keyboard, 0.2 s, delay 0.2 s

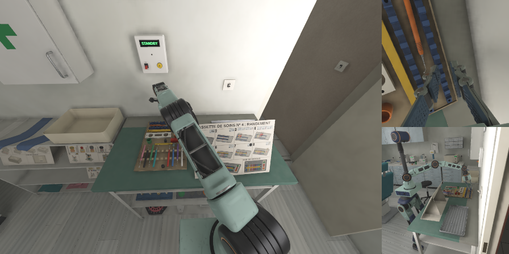R -173 597 746, -1 94 33, -4 -33 94, 23. Base. Camera 683, 0 69 72, 100 0 0

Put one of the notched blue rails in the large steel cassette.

> f1
